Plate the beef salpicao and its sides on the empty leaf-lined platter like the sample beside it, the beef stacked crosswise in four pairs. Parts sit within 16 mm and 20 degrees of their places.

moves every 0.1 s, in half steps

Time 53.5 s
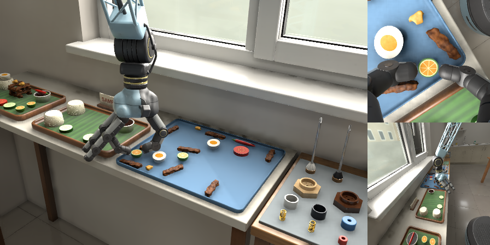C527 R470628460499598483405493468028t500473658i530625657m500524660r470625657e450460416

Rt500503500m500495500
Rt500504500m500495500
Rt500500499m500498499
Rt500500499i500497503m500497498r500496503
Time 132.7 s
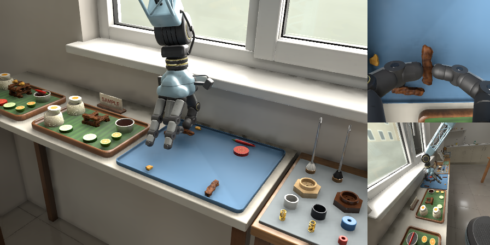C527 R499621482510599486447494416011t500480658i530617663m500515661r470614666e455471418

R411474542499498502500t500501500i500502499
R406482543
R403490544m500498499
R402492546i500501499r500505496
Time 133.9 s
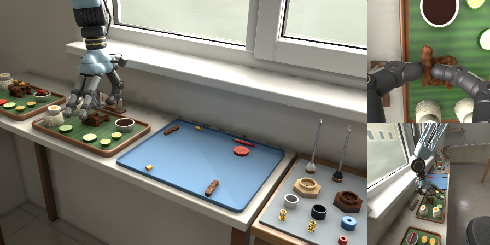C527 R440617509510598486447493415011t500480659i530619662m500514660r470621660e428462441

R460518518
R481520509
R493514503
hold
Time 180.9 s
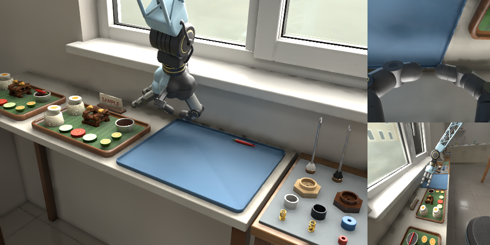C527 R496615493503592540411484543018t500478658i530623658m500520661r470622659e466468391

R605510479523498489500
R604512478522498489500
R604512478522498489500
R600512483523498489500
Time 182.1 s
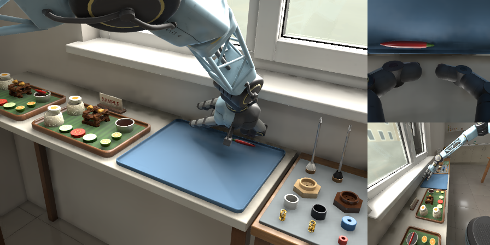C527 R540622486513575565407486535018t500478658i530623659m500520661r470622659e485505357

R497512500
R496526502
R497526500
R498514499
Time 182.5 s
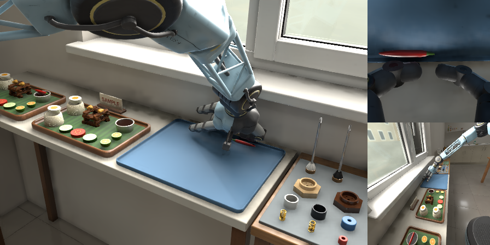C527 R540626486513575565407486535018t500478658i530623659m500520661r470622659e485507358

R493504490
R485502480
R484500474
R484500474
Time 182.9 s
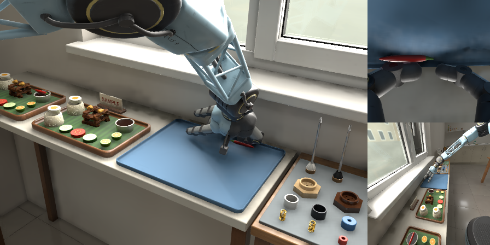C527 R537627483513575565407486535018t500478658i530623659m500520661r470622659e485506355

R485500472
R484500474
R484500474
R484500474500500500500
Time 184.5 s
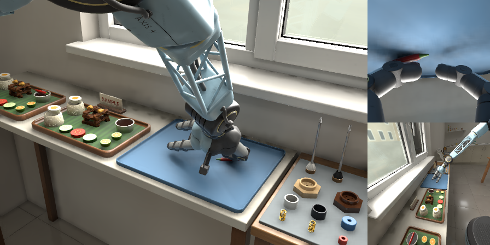C527 R525626462514575565407486535018t500478657i530623659m500520661r470622659e482496338

R503488507499502502500
R502490504496508502500
R500492500493516503500
R499494502489522505500
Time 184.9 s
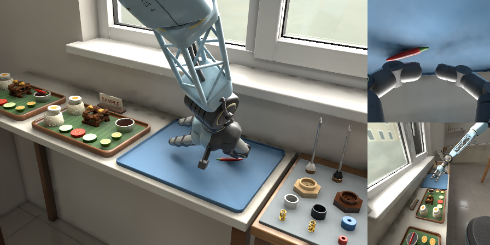C527 R526624462516576562410486541018t500478657i530623659m500520661r470622659e481489345

R500494500485526507500
R503494500485528507500
R503494500485530507500
R501496498487530508500
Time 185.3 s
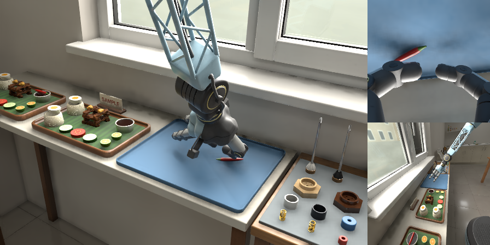C527 R526624462523583551421486559018t500478657i530623659m500520661r470622659e475473367

R501496498486530510500
R502498497486530510500
R503496500487528511500
R503498500489528512500
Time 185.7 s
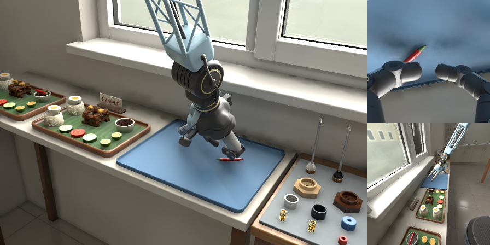C527 R526623461526588540434486574018t500478657i530623659m500520661r470622659e467465385

R502498497489530512500
R504498498489530512500
R503498500491528513500
R505500496491528513500
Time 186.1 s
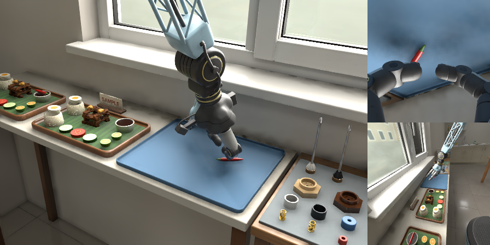C527 R527623460525593527455486588018t500478657i530623659m500520661r470622659e461463398

R503500495492528514500
R503498500494528515500e482504543
R502500497494528515500
R504500498495530514500
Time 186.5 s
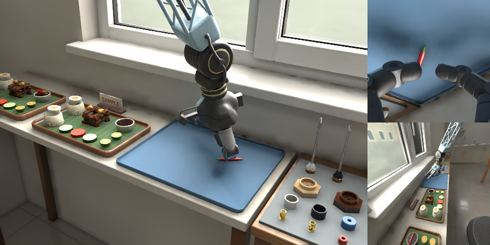C527 R528623459519596518476486596018t500478657i530623659m500520661r470622659e458464406

R502500497495530514500
R503500495497528515500
R505500496498528516500
R505500496500528514500
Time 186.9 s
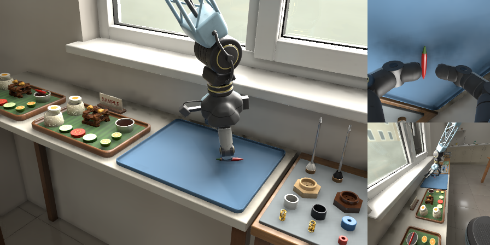C527 R529623458512598513499487599018t500478657i530623659m500520661r470622659e457466410

R502500497501528516500
R502500497501528516500
R503500495501528516500
R504500498504528515500
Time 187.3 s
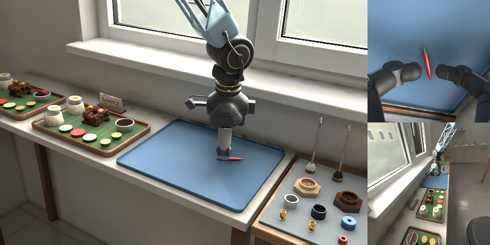C527 R529623457503599512521488597018t500478657i530623659m500520661r470622659e458469411

R503502495504528515500
R503502495504528515500
R502502497505528513500
R504500498506526512500
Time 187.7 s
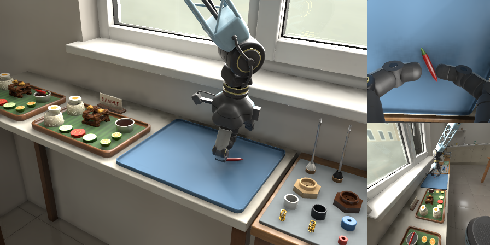C527 R530624457496599515542488590018t500478657i530623659m500520661r470622659e461472409

R505502493506518509500
R503504495504510505500
hold
R498500499502502501500
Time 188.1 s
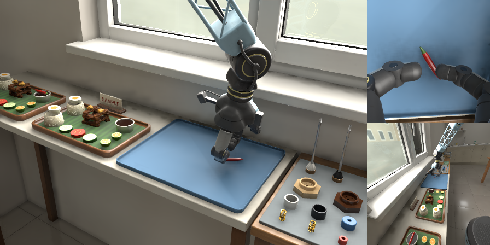C527 R530624456493598518551488585018t500478657i530623659m500520661r470622659e463473406

hold
R501500498500500500500
hold
R500498503498496499500
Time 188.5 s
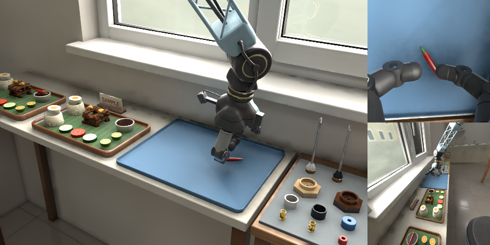C527 R530624456493598519551488585018t500478657i530623659m500520661r470622659e463473406

R505496503498492499500
R505496503498484496500
R503500502497476493500
R500500503497470490500
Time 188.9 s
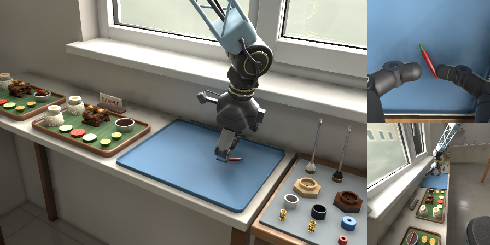C527 R531624456493598517543488589018t500478657i530623659m500520661r470622659e463473407

R500500503497468490500
R502498501497466490500
R503500500497466490500
R502500501497468490500
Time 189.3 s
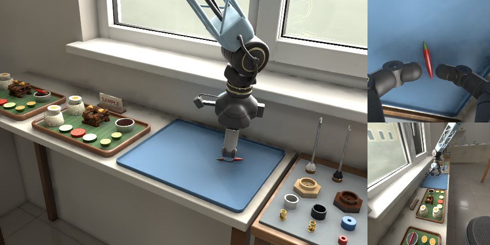C527 R532624457497599513516487598018t500478657i530623659m500520661r470622659e463473407

R500500503499472492500
R500500503500480493500
R504502501501488496500
hold
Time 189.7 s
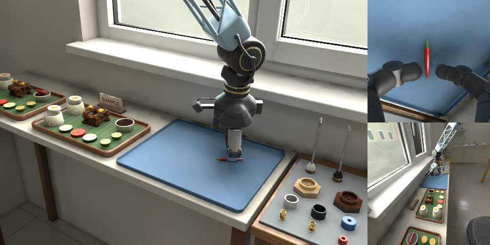C527 R532624457500599513500487599018t500478657i530623659m500520661r470622659e463472406

hold
hold
R499514502498498499500t500501500i500502498m500498499r500503498
R499528502498496499500t500505500m500494499
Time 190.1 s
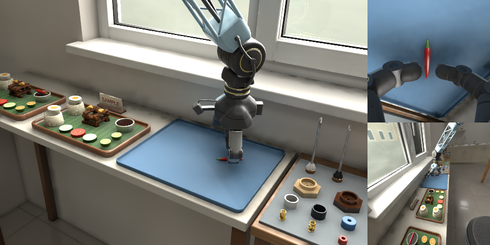C527 R532626457500599512498488599017t500479657i530623659m500519660r470623658e463473407

R499528502500496500500
R501514498m500495500
Rt500503500m500495500
Rt500503500m500495500
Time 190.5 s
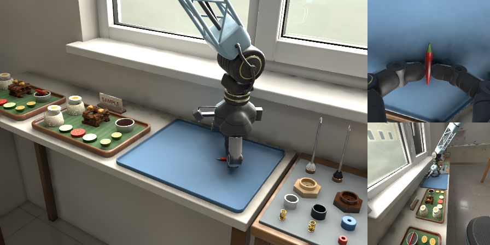C527 R532629457500599512497488599006t500483658i530622659m500512660r470624657e464476407

R499500502t500504500m500495500
Rt500504500m500495500
Rt500504500
Rt500500499i500502498m500497498r500498502
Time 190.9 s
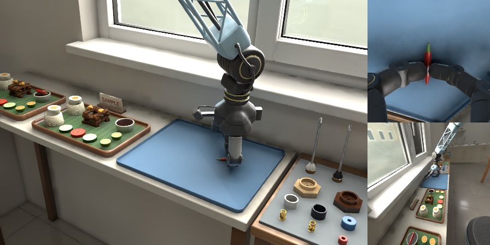C527 R532629457500599512497488599001t500486659i530622659m500510661r470624657e464476407

Ri500499501r500494505
Rt500500498i500497502r500493506
Ri500497502r500492506
R500498500t500502499i500497502r500492506
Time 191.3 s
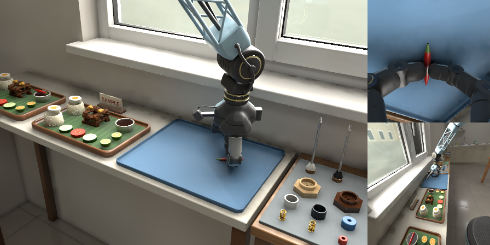C527 R532629457500599512497488599001t500484658i530619662m500509660r470618662e464476407

R500494500i500495504
R500492500i500494504
R498488499
R500478500
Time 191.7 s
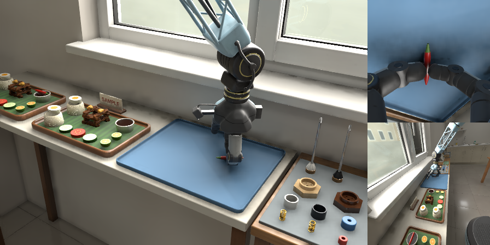C527 R532628457500599512497488599001t500485658i530612666m500509660r470612667e464475407

R500470500
R500478500
hold
hold
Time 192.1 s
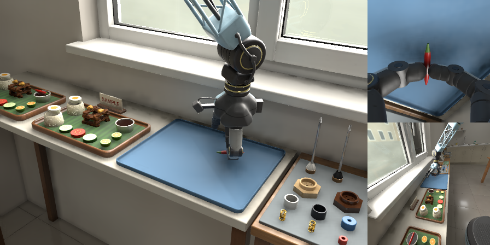C527 R532624457500599512497488599001t500485658i530612667m500509660r470612667e463472406

R487496508
R474492513500496500500
R467492516500486500500
R468494514500476500500
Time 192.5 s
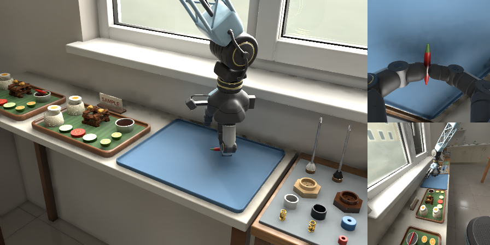C527 R527622460499599512491488599001t500485658i530612667m500509660r470612667e461470407

R468494514500468500500
R464494516500462500500
R462494519499460502500
R460494518499462502500
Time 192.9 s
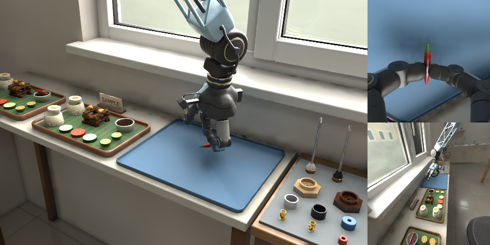C527 R519621464496599511464488593001t500485658i530612667m500509660r470612667e460468406

R458494522500462500500
R459492520500462500500
R461494521500462500500
R459496520499462502500
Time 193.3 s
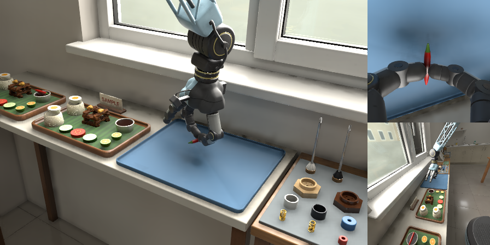C527 R511620468493599510440488579001t500485658i530612667m500509660r470612667e459466406

R459496520499460502500
R459494520500460500500
R459494520502462501500
R459494520502462501500
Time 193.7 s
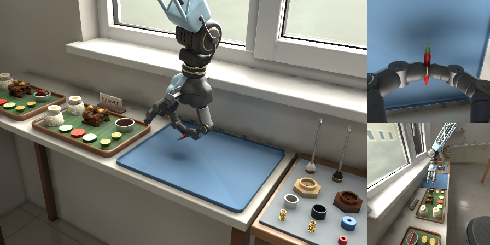C527 R502619472490599507420488558001t500485658i530612667m500509660r470612667e458465406

R459494520500462500500
R459494523500462500500
R458494522499462502500
R460494518499462502500
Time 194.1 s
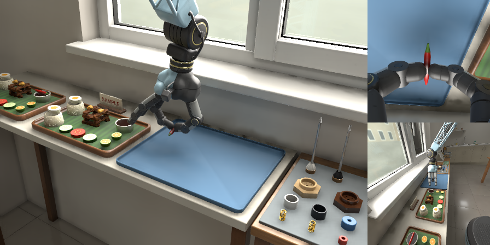C527 R493618476488599504406487533001t500485658i530612667m500509660r470612667e457464408

R459494520500462500500
R459494520500462500500
R459494520500462500500
R459494520500460500500
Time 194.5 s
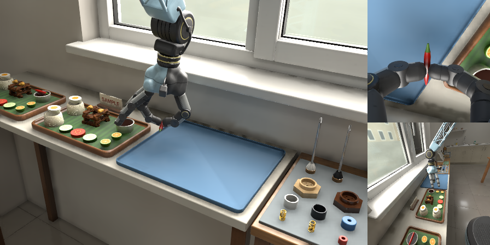C527 R486617480488599501401488509001t500485658i530612667m500509660r470612667e456463409

R458494522500460500500
R458494522500462500500
R459496520500462500500
R459496520500462500500
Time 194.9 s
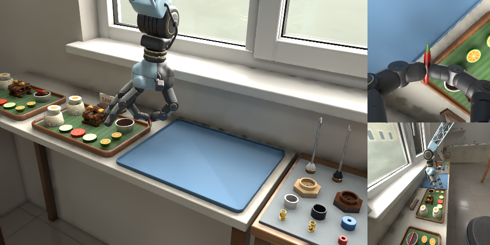C527 R476615485488599497404488477001t500485658i530612667m500509660r470612667e454463412

R459496520499462502500
R458496522499462502500
R459498520500462500500
R460498518500462500500
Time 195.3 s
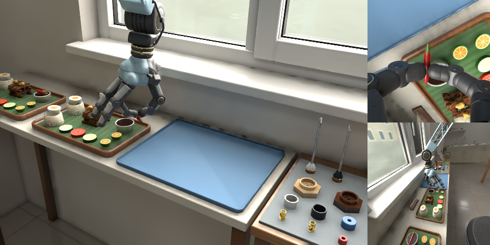C527 R468615489489599494412488453001t500485658i530612667m500509660r470612667e452463415

R466500517500462500500
R470500515500462500500
R472502515500460500500
R475504512500462500500
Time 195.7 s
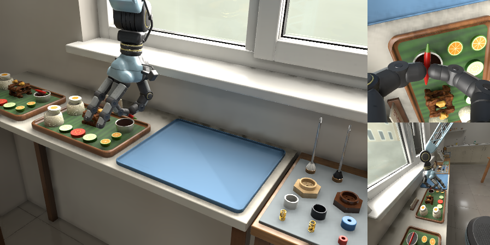C527 R461615492492599491432488428001t500485658i530612667m500509660r470612667e451464418

R479506509500464500500
R484508508500468500500
R489512505500480500500
R496516502500490500500
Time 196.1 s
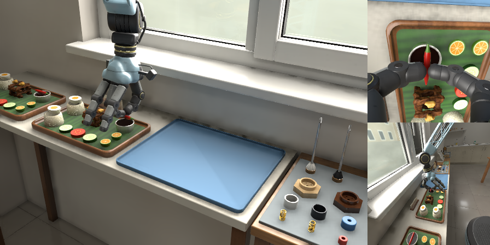C527 R458617493493599490447488416001t500485658i530612667m500509660r470612667e451466419

R499510502
hold
hold
hold
R501506498i500501500m500498499
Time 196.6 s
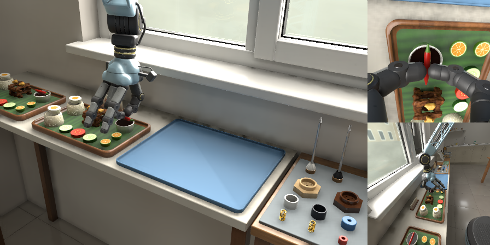C527 R458618494494599490448488416001t500485658i530612667m500509660r470612667e451467420

R501510498t500501500i500501500m500499500
R501510498t500499500i500499500m500501500
hold
Rt500498500i500499500m500502500
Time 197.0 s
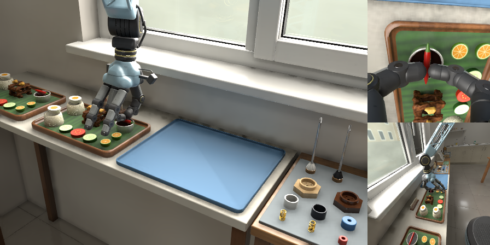C527 R458620493493599490448488416002t500484658i530611667m500509660r470612667e451468420

R500494500t500496500i500505496m500506500r500505497
R500476500t500493500i500508495m500509500r500508494
R498456496t500491500i500510493m500511500r500509493
R495434479501500498500t500489500i500508494m500512500r500506495
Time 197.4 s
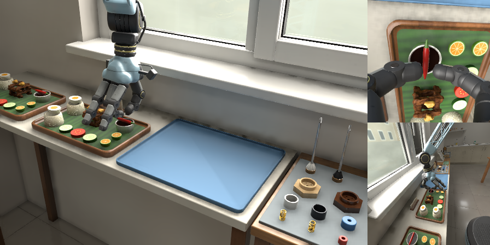C527 R458615493494599490448488416016t500478658i530619662m500517660r470618663e450464419

R492424460t500488501i500505496m500512500r500505496
R488426438504500498500t500488500i500504497m500512500r500505496
R486440419504500498500t500491501r500503497
R483452407504500498500t500496501
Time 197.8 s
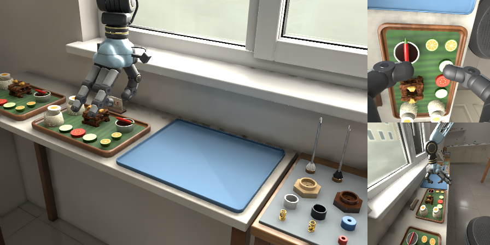C527 R456600481496600492448491415042t500466658i530625657m500531660r470623659e446448406

R483460402506500499500t500499500r500503497
R483468400506500499500
R482472397504500498500
R481472398504500498500
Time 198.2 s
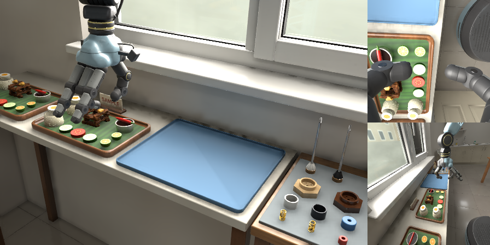C527 R452593460498600497447496415045t500465658i530625657m500533660r470622659e439434391

R480472400504500498500
R482474404504500498500
R485478414
R488482430
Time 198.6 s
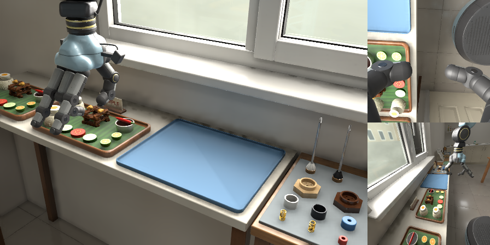C527 R448588442500600501447501415045t500465658i530625657m500533660r470622659e429423377

R491488447e487484456
R495494472e499494470
Re504500488
hold
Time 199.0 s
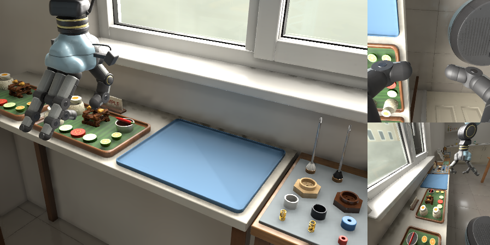C527 R447586433500600500447500415045t500465658i530625657m500533660r470622659e428421370

hold
hold
hold
R500500500
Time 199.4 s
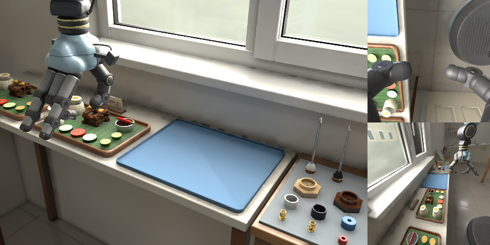C527 R447586433500600500447500415045t500465658i530625657m500533660r470622659e428421371

hold
hold
hold
hold
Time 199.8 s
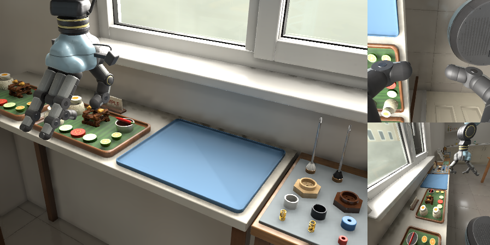C527 R447586433500600500447500415045t500465658i530625657m500533660r470622659e428421371

hold
hold
hold
hold
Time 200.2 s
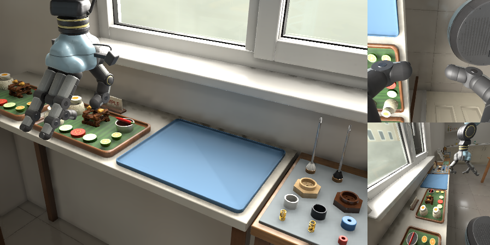C527 R447586433500600500447500415045t500465658i530625657m500533660r470622659e428421371

done
